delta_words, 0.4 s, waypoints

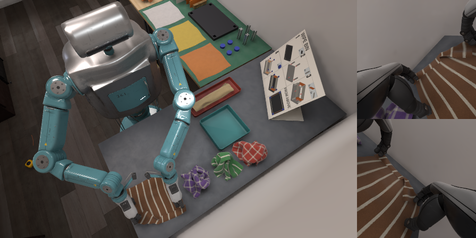R -246 994 16, 3 100 -5, 43 -5 -90, 46, tips 15 15 125, 21 77 126, 4 77 126. L -62 982 79, 1 100 -1, -43 1 90, 72, tips 15 -3 125, 21 -90 126, 4 -90 125. Base. Camera 1781, -4 90 44, 100 5 0

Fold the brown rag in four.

R left 1 down 13 close 7t500503500i500498500m500499500 L down 15 near 3 tipaway 0 open 1t500500500i500500500m500500500 B500500500
